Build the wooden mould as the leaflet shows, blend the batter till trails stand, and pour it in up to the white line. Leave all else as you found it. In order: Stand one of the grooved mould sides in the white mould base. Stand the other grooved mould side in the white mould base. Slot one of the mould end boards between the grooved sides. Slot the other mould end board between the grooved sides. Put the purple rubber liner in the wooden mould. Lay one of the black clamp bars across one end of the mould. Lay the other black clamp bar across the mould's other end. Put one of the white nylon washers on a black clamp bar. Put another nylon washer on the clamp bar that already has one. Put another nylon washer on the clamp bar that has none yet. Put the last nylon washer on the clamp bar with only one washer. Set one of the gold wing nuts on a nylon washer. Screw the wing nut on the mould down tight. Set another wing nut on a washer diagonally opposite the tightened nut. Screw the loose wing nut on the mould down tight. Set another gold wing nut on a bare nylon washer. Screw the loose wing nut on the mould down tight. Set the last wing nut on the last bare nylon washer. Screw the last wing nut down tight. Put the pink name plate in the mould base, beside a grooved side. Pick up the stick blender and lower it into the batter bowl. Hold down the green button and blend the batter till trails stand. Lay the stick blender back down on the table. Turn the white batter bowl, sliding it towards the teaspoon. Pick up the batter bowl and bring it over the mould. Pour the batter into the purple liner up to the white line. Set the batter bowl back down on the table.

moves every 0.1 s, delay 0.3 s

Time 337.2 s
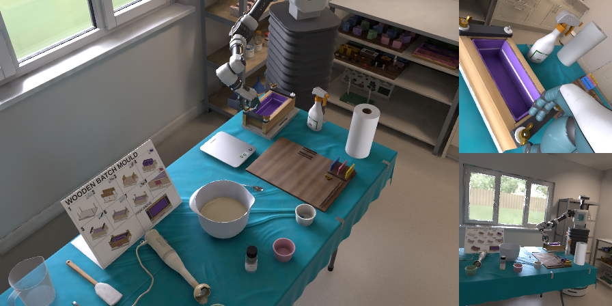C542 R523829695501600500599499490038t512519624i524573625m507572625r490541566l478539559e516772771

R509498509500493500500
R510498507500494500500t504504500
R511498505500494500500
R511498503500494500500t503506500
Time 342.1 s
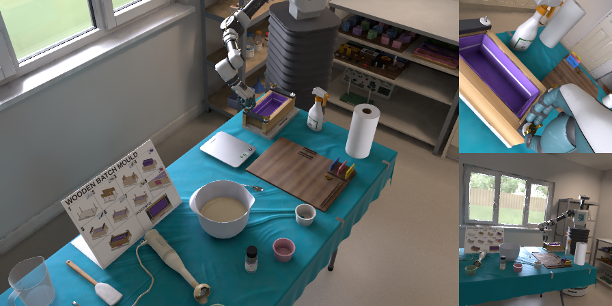C542 R520829697500600500591500458015t514532624i524561625m507563626r490540566l478539559e505770782

R501498500499521500500t503503500
R501498500499521501500m499494498
R501499500500522500500
R501499500500522500500
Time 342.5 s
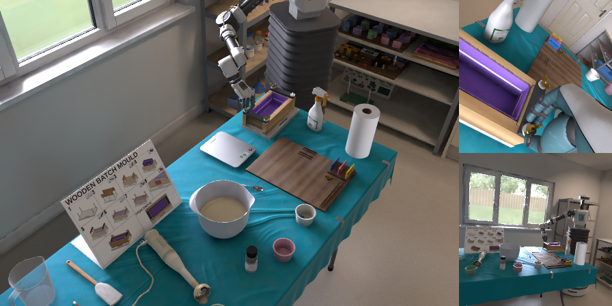C542 R521829697501600500575500434015t514531625i524561625m506563626r490540566l478539559e500767789

R501499500500522500500t503504499m500493497
R501498500500522500500
R500498500500522500500
R500499500500522500500t504505499
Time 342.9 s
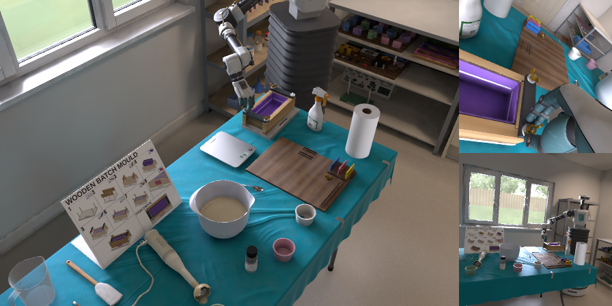C542 R521829697500600500554500416015t514531625i524561625m506563626r490540566l478539559e497766794

R500499500500522501500t505505499m499492496
R500499500500522501500t505506499m498492496
R500499500500522500500m498491496
R500499499500522500500t506506498
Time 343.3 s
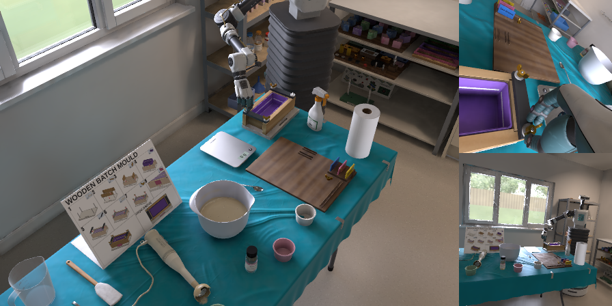C542 R521829697501600500528500404016t513531625i524561625m507563626r490540566l478539559e497769798

R500498499500522500500t507507498m498490496
R500498500500522501500
R499498500500522501500t508509498m499490496
R499498500500523501500
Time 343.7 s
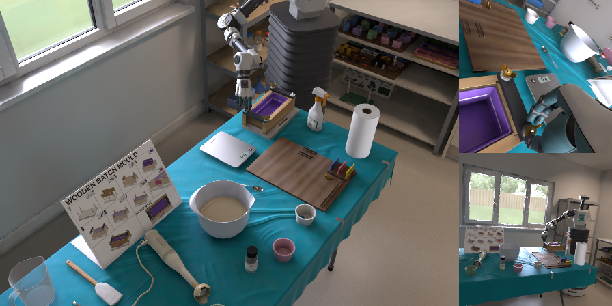C542 R521829696501600500500500400016t513530625i524561625m507563626r490540566l478539559e501775800

R499498500500523500500t508509498m499489495
R499498501501522500500t509510498
R499499501501514501500t510511498
R500499501501507501500
